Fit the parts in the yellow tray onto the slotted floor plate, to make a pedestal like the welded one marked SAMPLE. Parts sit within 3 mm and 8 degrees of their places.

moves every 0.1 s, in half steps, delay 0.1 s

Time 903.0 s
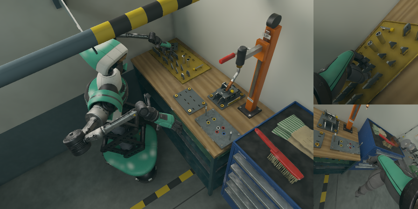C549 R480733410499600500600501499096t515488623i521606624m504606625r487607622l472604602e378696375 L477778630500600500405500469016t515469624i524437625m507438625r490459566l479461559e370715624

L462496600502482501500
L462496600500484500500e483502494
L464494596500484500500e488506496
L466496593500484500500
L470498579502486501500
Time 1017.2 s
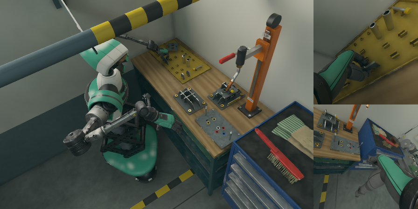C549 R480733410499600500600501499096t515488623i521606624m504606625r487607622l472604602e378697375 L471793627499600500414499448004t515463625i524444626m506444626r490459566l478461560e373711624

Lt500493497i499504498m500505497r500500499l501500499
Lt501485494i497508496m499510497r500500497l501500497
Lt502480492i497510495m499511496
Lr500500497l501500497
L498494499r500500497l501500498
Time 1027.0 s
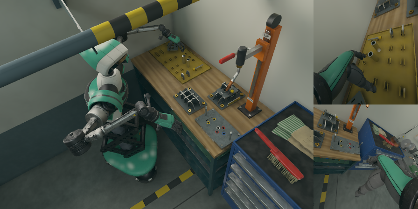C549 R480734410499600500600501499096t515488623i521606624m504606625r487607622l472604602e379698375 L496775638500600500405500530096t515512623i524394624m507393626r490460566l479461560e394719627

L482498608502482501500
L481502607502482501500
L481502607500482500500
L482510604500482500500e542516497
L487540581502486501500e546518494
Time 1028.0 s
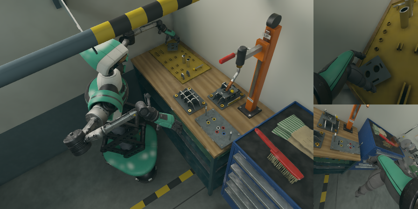C549 R480733410499600500600501500096t515488623i521606624m504606625r487607622l472604602e379697375 L489788678499600499400499508096t515512623i524394624m507393626r490460566l479461560e408727625

L498504499
hold
hold
hold
hold
hold
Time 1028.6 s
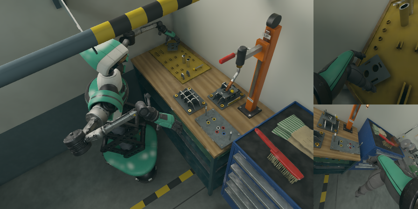C549 R480733410499600500600501499096t515488623i521606624m504606625r487607622l472604602e379697375 L489789678499600499400499508096t515512623i524394624m507393626r490460566l479461560e408727625

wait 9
L502520501
L502538501502500501500
L503536499
L502522501
L500510500
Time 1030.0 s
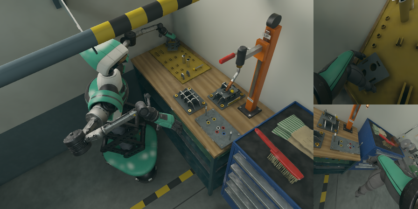C549 R480733410499600500600501499096t515488623i521606624m504606625r487607622l472604602e379697375 L490795678499600500400499508096t515512623i524394624m507393626r490460566l479461560e411729624

L498502499
hold
Lt500492501i500505501m500503499
Lt500490502i500507501m500505500
Lt500491501i500507501m500505500
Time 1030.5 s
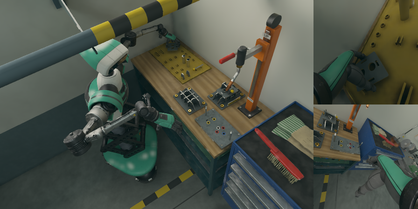C549 R480733410499600500600501499096t515488623i521606624m504606625r487607622l472604602e379697375 L490796678499600500400499508095t515507624i524398625m507396625r490460566l479461560e410729625

Lt500498500i500501500m500506500
Lt500499501
Lt500490502i500506501m500502500l500500499
Lt500476502i499512502m500508501r500499498l501499498
Lt501464501i499518503m500514501r500500497l501500497
Lt501463500i499519503m500516501r500500497l501500497
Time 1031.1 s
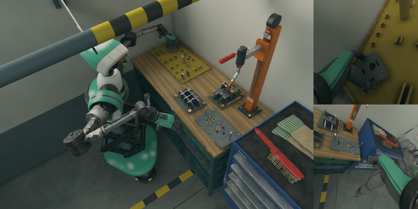C549 R480733410499600500600501499096t515488623i521606624m504606625r487607622l472604602e379697375 L489796678498600500400498508091t515505624i524399625m507399625r490460564l479461558e410729625

Lm499517500r500500497
Lr500500497l501500498
Lr500500497l500500498
Lr500500497l500500498
hold
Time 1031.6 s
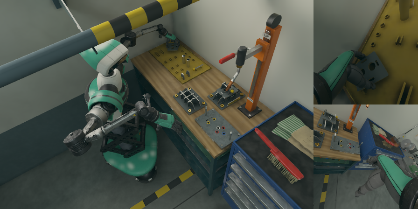C549 R480733410499600500600501499096t515488623i521606624m504606625r487607622l472604602e379697375 L489796678498600500400498508090t515505624i524399625m506399626r490460559l479461554e410729625

L502496501r500499497l500499498
L502490501
L500478500
L498464499i499520502r500499499l500499499
L498442499
L500420496
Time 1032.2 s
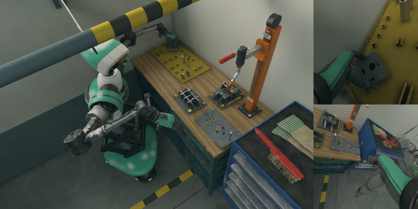C549 R480733410499600500600501499096t515488623i521606624m504606625r487607622l472604602e379697375 L490791678498600500400498508090t515505624i524400625m506399626r490459557l478459552e408727625

L503408481r499499499l500499499
L506412458500496500500
L510440429500492500500
L513470405499490497500
L513490392498490499500
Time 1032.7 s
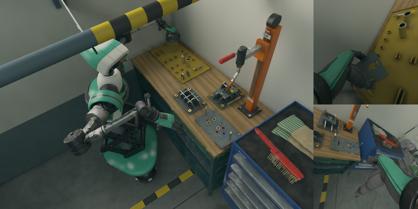C549 R480733410499600500600501499096t515488623i521606624m504606625r487607622l472604602e379697375 L491773667498600501400498504090t515505624i524400625m506399626r490458556l478458551e395720627

L514496390498490499500
L516498391498490499500
L516496391498490499500
L514496390498490499500
L514496390498490499500
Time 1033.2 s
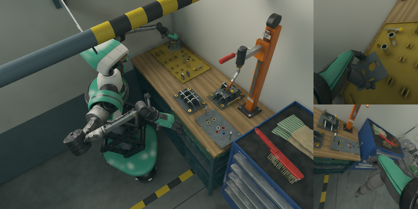C549 R480733410499600500600501499096t515488623i521606624m504606625r487607622l472604602e379697375 L496773637499600500400499494090t515505624i524400625m506399626r490458556l478458551e389716627

L513496392497490501500
L515494393497490501500
L515498393500488500500
L515498393500488500500
L514496390498490499500
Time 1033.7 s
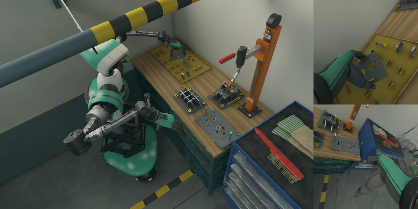C549 R480733410499600500600501499096t515488623i521606624m504606625r487607622l472604602e379697375 L499774608499600500401499483090t515505624i524400625m506399626r490458556l478458551e396719627

L513496392500490500500
L513498392500490500500
L515496393500488500500e576530483
L513496392499488502500
L514496390500490500500
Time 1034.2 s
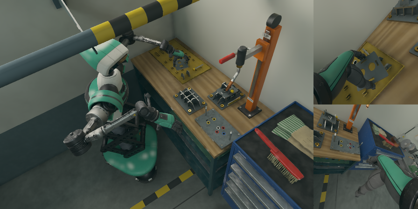C549 R480733410499600500600501499096t515488623i521606624m504606625r487607622l472604602e378697375 L504774579499600500404499473090t515505624i524400625m506399626r490458556l478458551e414728623

L514500390500490500500
L513496392500490500500
L512496394500490500500e588526439
L513498392500490500500e585520431
L513498392500490500500e582518423
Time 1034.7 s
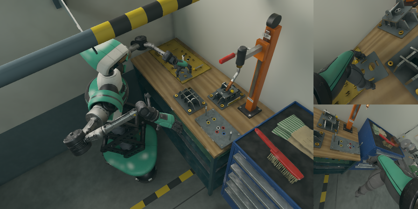C549 R480733410499600500600501499096t515488623i521606624m504606625r487607622l472604602e378697375 L508774550499600500407499464090t515505624i524400625m506399626r490458556l478458551e438736608

L513498392500490500500e577516416
L512498394500490500500e569514410
L512496394500490500500e560508405
L510504402500490500500e548508408
L510512415499492497500e535508419
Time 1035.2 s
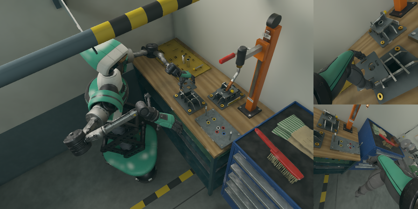C549 R480733410499600500600501499096t515488623i521606624m504606625r487607622l472604602e378697375 L512775521499600500411499455090t515505624i524400625m506399626r490458556l478458551e456740584

L504522448498496499500e518510453
L500526482500498500500e504510484
L499518502
L498506504
hold
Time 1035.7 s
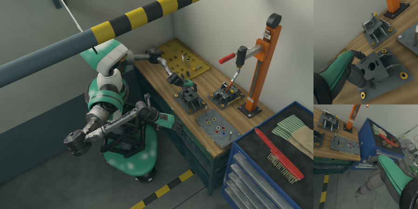C549 R480733410499600500600501500096t515488623i521606624m504606625r487607622l472604602e379697375 L513781512499600500413499451090t515505624i524400625m506399626r490458556l478458551e458742578

hold
L500496500
hold
hold
hold
L500496500
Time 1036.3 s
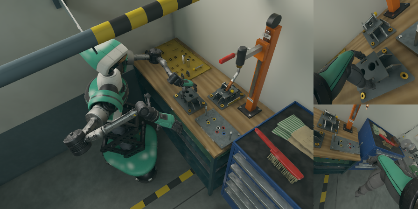C549 R480733410499600500600501499096t515488623i521606624m504606625r487607622l472604602e379697375 L513781512499600500413499451090t515505624i524400625m506399626r490458556l478458551e458742578

L504500497502498501500
L504502497504498502500
L502500496t502465500i498520502m500517500r500499500
L501500498
L500500500
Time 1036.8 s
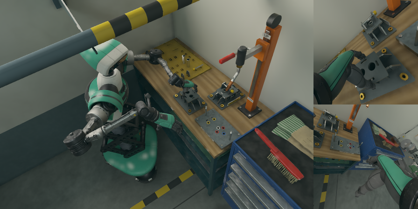C549 R480733410499600500600501499096t515488623i521606624m504606625r487607622l472604602e379697375 L514783512498600502413499451090t515505624i523400625m506400626r490457556l478458551e459742576

L501500503
L500498504
L497498505
L495500506
L494500503
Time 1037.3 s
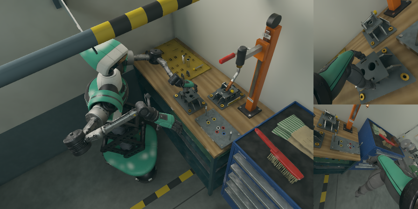C549 R480733410499600500600501499096t515488623i521606624m504606625r487607622l472604602e379697375 L514783512498600502413499451090t516505624i523400625m506400626r490457556l478458551e458743577

L494500499
L495498497
L497496496
L498496495
L501496494t500465500m500516500
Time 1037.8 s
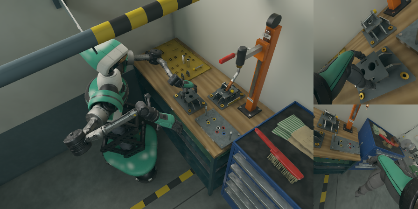C549 R480733410499600500600501500096t515488623i521606624m504606625r487607622l472604602e379697375 L513784512498600502413499451090t515505624i523400625m506400626r490457556l478458551e458743577

L502496496
L502498501
L501500503
L499502502
L497500501
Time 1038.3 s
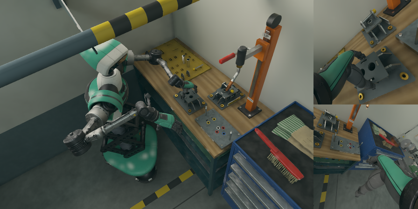C549 R480733410499600500600501499096t515488623i521606624m504606625r487607622l472604602e378697375 L514785512498600502413499451090t515505624i523400625m506400626r490457556l478458551e458743576

hold
hold
L500500500
hold
hold
L500496500
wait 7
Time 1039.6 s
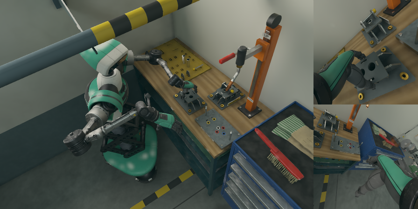C549 R480733410499600500600501499096t515488623i521606624m504606625r487607622l472604602e379697375 L514785512498600501413499451092t515506624i523399625m506399626r490457556l478458551e458743576

L500498500500500500500t501475501i499514502m500511500
Lt500493501i500504501m500503500
Lt500501500i500499500m500499500
Lt500501500i500498500m500499500
Lt500501500i500498500m500498500
Lm500497500
Lt500503499i500497499m500497500
hold
Lt500502500r500501502l500501501
Lr500503503l501503503
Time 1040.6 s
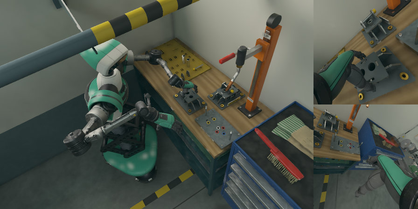C549 R480733410499600500600501499096t515488623i521606624m504606625r487607622l472604602e379697375 L514784512498600502413499451096t514511623i524394624m506395626r490458556l478458551e458743576

Li500500501r500502506l500501504
Lt501500500r500501504l500501503
Lr500500503l500499504
Lr500500502l501501504
Lr500500502l501501504
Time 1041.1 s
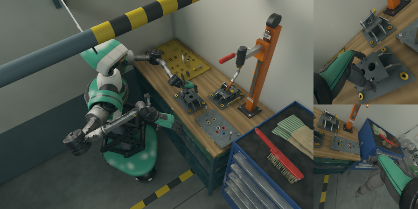C549 R480733410499600500600501499096t515488623i521606624m504606625r487607622l472604602e379697375 L514784512498600502413499451096t515511623i524394624m506395626r490460562l478460557e458743576

Lr500500502
Lr500500502
Lr500500502
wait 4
L499494502
L498474504
L499458515t500493501i500507501m500503500
